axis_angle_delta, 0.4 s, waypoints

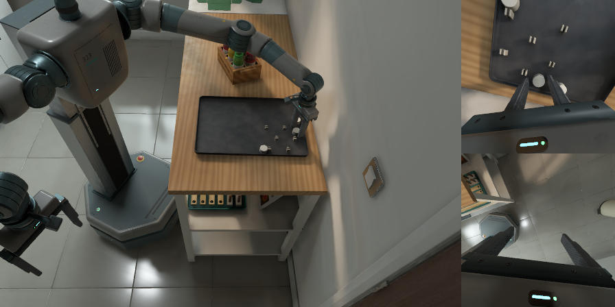R 415 -551 1151, 0 0 -100, 0 -100 0, 128. L 792 338 888, 0 0 -100, -78 63 0, 49. Base. Camera 904 -629 1941, -24 54 -80, 89 45 4

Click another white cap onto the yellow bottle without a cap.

right position: -0.1 0.1 0.0; rotation: -0.60 -0.79 -0.07 0.1
left position: 0.0 0.0 -0.9; rotation: 0.97 0.13 -0.20 0.2; gripper: 0.9
base: 0.0 0.0 0.0
